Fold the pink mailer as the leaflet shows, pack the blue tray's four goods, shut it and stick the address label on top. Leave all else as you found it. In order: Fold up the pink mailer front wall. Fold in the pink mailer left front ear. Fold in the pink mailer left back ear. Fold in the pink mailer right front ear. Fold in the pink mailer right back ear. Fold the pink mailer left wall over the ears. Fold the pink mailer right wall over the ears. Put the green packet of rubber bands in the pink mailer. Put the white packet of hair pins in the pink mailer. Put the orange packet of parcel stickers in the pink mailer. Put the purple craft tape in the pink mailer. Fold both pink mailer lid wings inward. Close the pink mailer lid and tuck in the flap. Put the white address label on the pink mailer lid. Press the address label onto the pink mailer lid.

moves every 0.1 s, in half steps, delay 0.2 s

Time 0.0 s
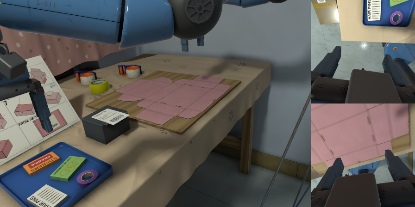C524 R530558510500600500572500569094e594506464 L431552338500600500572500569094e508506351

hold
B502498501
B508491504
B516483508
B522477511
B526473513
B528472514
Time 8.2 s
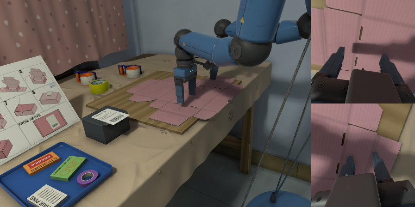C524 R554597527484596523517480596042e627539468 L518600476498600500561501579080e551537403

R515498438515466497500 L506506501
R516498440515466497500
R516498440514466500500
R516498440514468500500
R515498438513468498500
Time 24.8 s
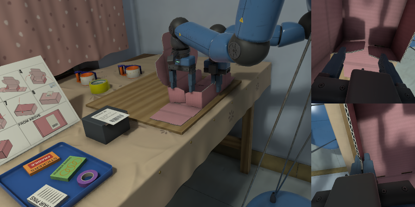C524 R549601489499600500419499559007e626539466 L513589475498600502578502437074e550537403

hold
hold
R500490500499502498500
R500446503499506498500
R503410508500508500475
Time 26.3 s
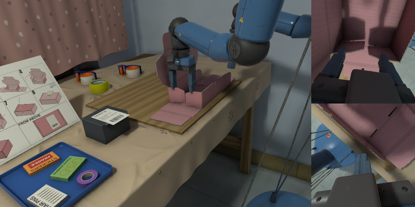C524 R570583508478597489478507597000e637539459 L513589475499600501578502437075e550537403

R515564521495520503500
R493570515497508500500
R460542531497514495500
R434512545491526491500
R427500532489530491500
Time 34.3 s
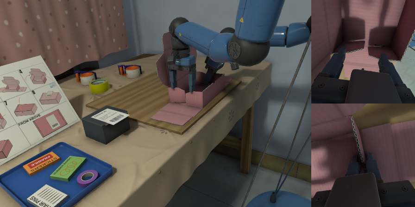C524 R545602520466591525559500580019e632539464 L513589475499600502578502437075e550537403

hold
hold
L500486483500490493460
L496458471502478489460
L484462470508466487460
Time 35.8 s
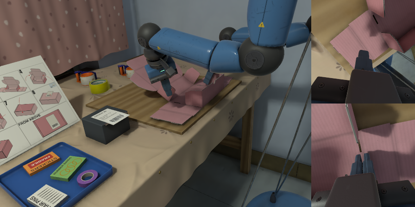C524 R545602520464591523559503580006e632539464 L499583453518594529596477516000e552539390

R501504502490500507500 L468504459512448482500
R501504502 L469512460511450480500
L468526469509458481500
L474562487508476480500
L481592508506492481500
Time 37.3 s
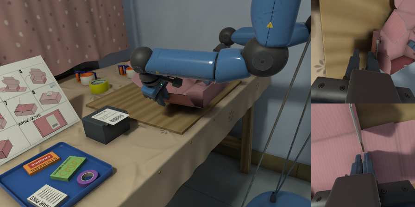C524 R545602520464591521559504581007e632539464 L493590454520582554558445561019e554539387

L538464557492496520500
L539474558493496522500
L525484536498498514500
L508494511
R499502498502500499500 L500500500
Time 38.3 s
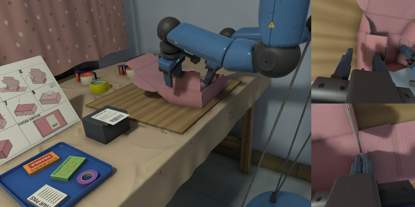C524 R545602520465591524559501581006e632539464 L504577469502587549564461566046e559539385

L528524536506500505500
L525534531511502505500
L519538526507502507500
L513540522498498511500
L509540516490492517500
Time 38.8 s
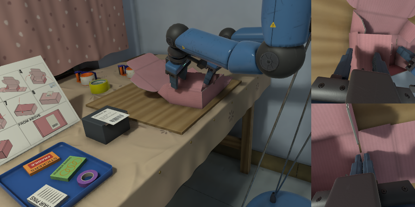C524 R545602520465591525559501581006e632539464 L510583476499584554566460564046e560539383

L503542510485490523500
L499548508481488525500
L498568504480484527500
L489586498476484529500
R491506509499500498500 L491506509499500498500 B500500500
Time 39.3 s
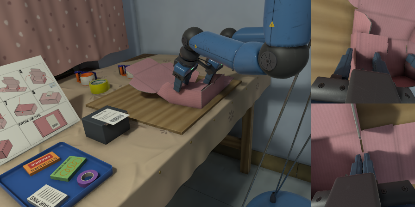C524 R545602519464590524559501581006e632539464 L511587479478586546566478572046e560539382

hold
hold
hold
hold
R500500500500500500500
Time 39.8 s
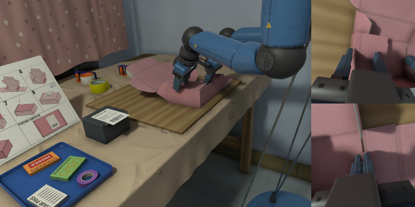C524 R544602520465591523558502581006e632539464 L511587481479586547566477572046e561539382

hold
hold
hold
R500500500500500500518
hold
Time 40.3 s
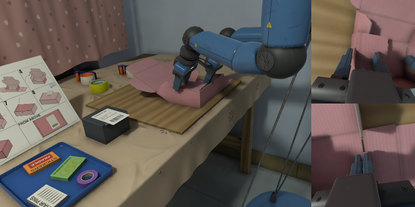C524 R544602520464591523558502582006e632539464 L511587481478586547566477572046e561539382

hold
hold
hold
hold
R500500503
R495504511506502505500
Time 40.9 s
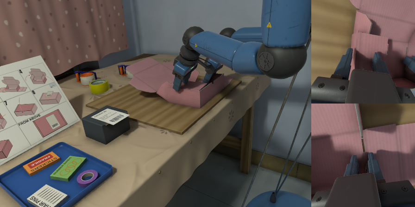C524 R544602520464591523558502582024e632539464 L511587481478586547566477572046e561539382

R491510519511504512500
R490516517509504513500
R491520511508502511500 L499508498
R493516505 L497486495496504501500
R500518500501500502500 L492460489492510503500
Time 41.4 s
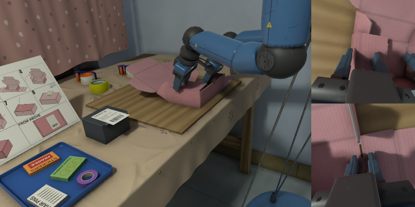C524 R542604523458586530560502580024e633539463 L511587481478586547566477572046e560539382

L489442491491520504500
L489440498488532504531
L488446504485542506500
L487454506480548507500
L486472508480548507500
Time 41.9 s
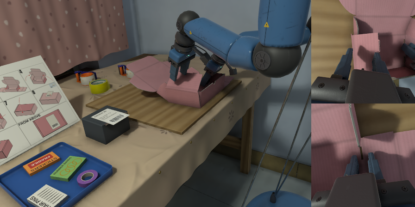C524 R542604524457585530560501580024e633539464 L509576478483588544576483562046e559539385

L486488508480550507500
L486498508480550507500
L485500510480550507500
L487502509480550507500
L486502508480550507500
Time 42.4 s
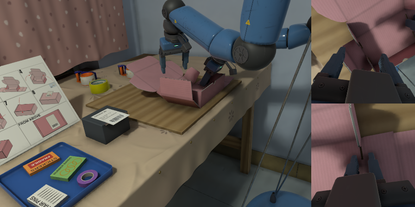C524 R542604524457585530560501580024e633539464 L506569480496595531599499517077e551538397

L486500508480550507500
L487500509480550507500
L489502508482548505500
L487502506482546505500
L487502506485542506500
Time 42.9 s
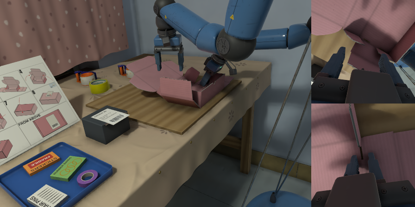C524 R542604524457585530560501580024e633539464 L502570482501599513595504468077e544534409

L490502507486538505500
L493500505491524504500
hold
L498502501
hold
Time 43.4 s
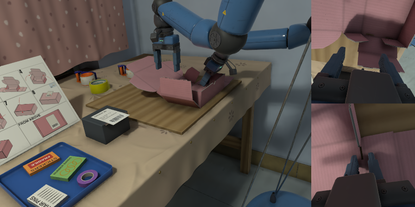C524 R542604524457585530560501580024e633539464 L500570483499600501580502440077e540531416

hold
hold
L498502504
L497502507
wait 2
L487532509499500498505
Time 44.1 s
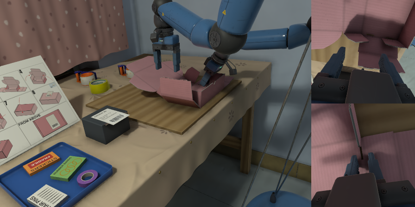C524 R542604524457585530560501580024e633539464 L500570483498600501580502440077e540531416

L478562518498500497500
L483570514
L491566509
L495558503500500500500
L498546501
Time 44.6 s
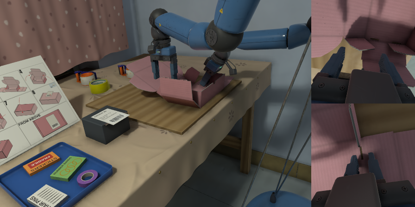C524 R542604524458585530560501580024e633539464 L497582486500600500580500440082e539530418

L506530498
L513516494
L515506490
L516500488
L521498488
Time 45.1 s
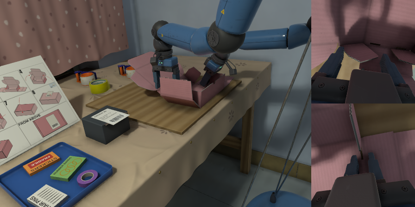C524 R542604524458585530560501580024e633539464 L498591485500600500580500440082e539531417

L526496484
L529496482
L531498481
L532502480
L531506481
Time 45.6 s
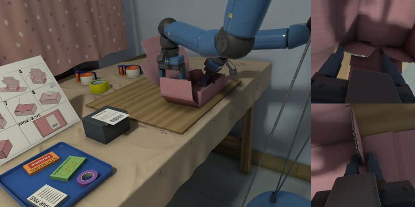C524 R542604524457585530560501580024e633539464 L504589481499600501580502440082e544534411

L531512481
L529514482
L526520482
L523524484
L518524487
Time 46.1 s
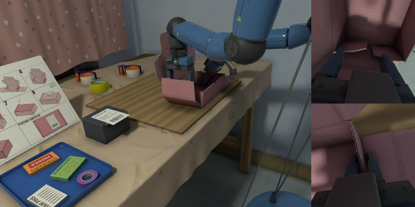C524 R542604523457585530560501580024e633539464 L512589476499600502580502440080e549536405

R501516502501500502500
hold
hold
R497506500501492502500
R496498498501486502476
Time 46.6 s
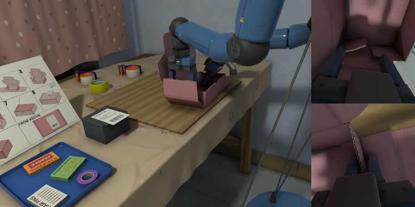C524 R542604523457585530559502580024e633539463 L513589475499600502580502440079e550537403

R496496498501490502500
R497498500
R498500501501498502500
R500500500
hold
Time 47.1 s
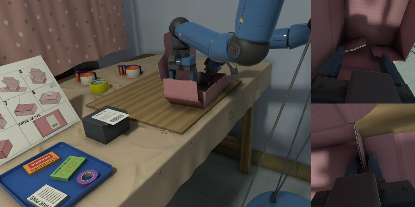C524 R541603523454584528554501584024e633539463 L513589475499600501580501440080e550537403

hold
hold
hold
hold
L505518494497500500490
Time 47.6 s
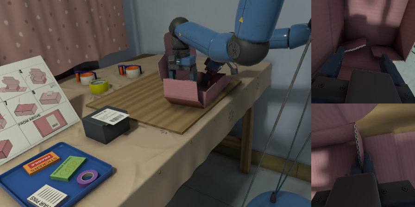C524 R541603523454584528553501585008e634539463 L514589475499600501580501440080e550537403

R498502501 L505496494502496503500
R498504501 L501468494509492506466
L495438496517482510500
L494426495525474512500
L491430491530468508500
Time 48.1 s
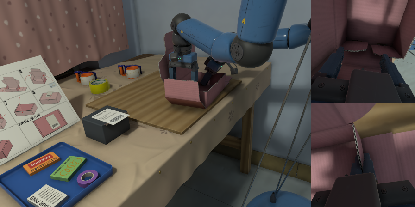C524 R541603523454584528553501585007e634539463 L514584474496600505583506444075e551537401

L489438488532462504500
L483456480531460492500
L480476472529464479500
L475486469529466472500
L475490469528466470500
